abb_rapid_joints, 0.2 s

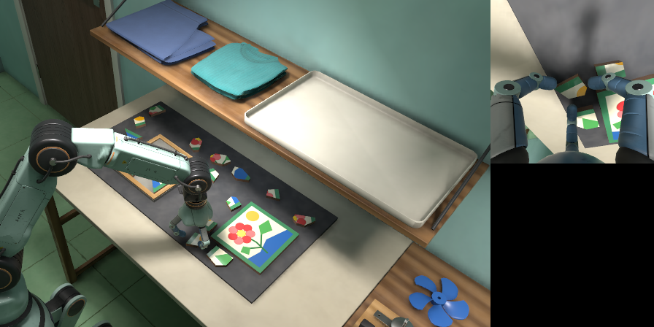R joints 34 14 93 10 62 10, 434 -259 31, 0 1 -100, 67 -74 -1, 53, tips 0 -34 135, 30 17 136, -30 17 136. Torso joints 13. Base. Camera -189 -897 1178, 57 44 -69, 66 -74 7
MoveAbsJ [34.0,13.8,93.3,9.6,61.8,9.8], vmax, fine, tool0;
g_MoveTo 52.9;
Set_thumb [0.0,-33.9,135.4];
Set_index [30.1,16.9,135.6];
Set_middle [-30.5,17.0,135.9];
Set_torso [12.8];
Set_base [0.0,0.0,0.0];

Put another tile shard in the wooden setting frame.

MoveAbsJ [34.0,14.3,93.4,9.6,61.1,9.7], vmax, fine, tool0;
g_MoveTo 49.6;
Set_thumb [0.0,-30.9,132.9];
Set_index [27.1,15.9,134.6];
Set_middle [-27.5,16.0,134.9];
Set_base [0.1,0.0,0.0];
